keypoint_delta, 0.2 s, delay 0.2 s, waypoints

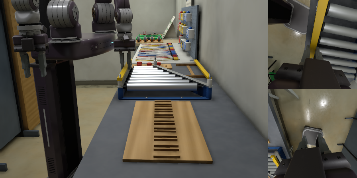R -324 178 826, 0 100 0, -100 0 -8, 40. L -44 237 1177, 0 100 0, 100 0 -8, 19. Base. Camera 325, -1 28 96, 100 3 0

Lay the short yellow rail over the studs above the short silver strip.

R501499500 L500500501508499499494499500 B499501500
